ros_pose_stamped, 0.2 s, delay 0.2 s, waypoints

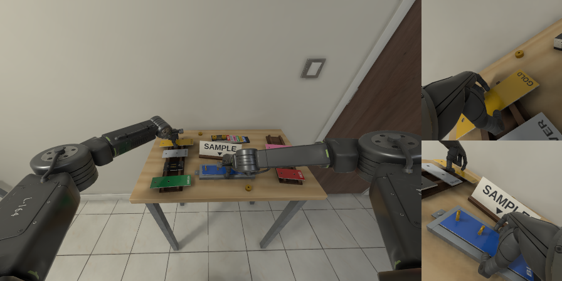R 528 -69 17, 0 24 -97, 100 0 0, 34, tips 13 8 92, 13 71 93, 5 38 54, -8 35 49, -17 32 46. L 713 161 19, 1 -15 -99, -100 -7 0, 29, tips 13 -11 91, 13 -68 92, 5 -38 54, -8 -34 49, -17 -33 45. Base. Camera 140 -2 508, 77 -2 -64, -2 -100 0
right_pose: {position: {x: 0.5283, y: -0.0689, z: 0.0167}, orientation: {x: -0.701, y: -0.703, z: -0.085, w: 0.083}}
right_gripper: {position: 0.0337}
right_thumb: {thumb_x: 0.0133, thumb_y: 0.0079, thumb_z: 0.0916}
right_index: {index_x: 0.0133, index_y: 0.0706, index_z: 0.0928}
right_middle: {middle_x: 0.0050, middle_y: 0.0377, middle_z: 0.0541}
right_ring: {ring_x: -0.0079, ring_y: 0.0346, ring_z: 0.0492}
right_little: {little_x: -0.0169, little_y: 0.0318, little_z: 0.0456}
left_pose: {position: {x: 0.7133, y: 0.1607, z: 0.0189}, orientation: {x: 0.731, y: -0.678, z: 0.057, w: 0.053}}
left_gripper: {position: 0.0287}
left_thumb: {thumb_x: 0.0130, thumb_y: -0.0113, thumb_z: 0.0911}
left_index: {index_x: 0.0131, index_y: -0.0676, index_z: 0.0915}
left_middle: {middle_x: 0.0050, middle_y: -0.0377, middle_z: 0.0541}
left_ring: {ring_x: -0.0081, ring_y: -0.0344, ring_z: 0.0491}
left_little: {little_x: -0.0171, little_y: -0.0326, little_z: 0.0448}
base: {forward: 0.0000, left: 0.0000, turn_left: 0.000}

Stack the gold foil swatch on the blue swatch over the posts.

right_pose: {position: {x: 0.5313, y: -0.0759, z: 0.0381}, orientation: {x: -0.701, y: -0.704, z: -0.083, w: 0.076}}
right_gripper: {position: 0.0343}
right_thumb: {thumb_x: 0.0131, thumb_y: 0.0070, thumb_z: 0.0918}
right_index: {index_x: 0.0133, index_y: 0.0707, index_z: 0.0928}
right_middle: {middle_x: 0.0050, middle_y: 0.0377, middle_z: 0.0540}
right_ring: {ring_x: -0.0080, ring_y: 0.0348, ring_z: 0.0488}
right_little: {little_x: -0.0164, little_y: 0.0318, little_z: 0.0460}
left_pose: {position: {x: 0.7109, y: 0.1560, z: 0.0399}, orientation: {x: 0.728, y: -0.681, z: 0.058, w: 0.056}}
left_gripper: {position: 0.0133}
left_thumb: {thumb_x: 0.0129, thumb_y: -0.0161, thumb_z: 0.0903}
left_index: {index_x: 0.0139, index_y: -0.0617, index_z: 0.0905}
left_middle: {middle_x: 0.0050, middle_y: -0.0377, middle_z: 0.0540}
left_ring: {ring_x: -0.0083, ring_y: -0.0346, ring_z: 0.0489}
left_little: {little_x: -0.0165, little_y: -0.0325, little_z: 0.0452}
base: {forward: 0.0003, left: -0.0001, turn_left: 0.000}
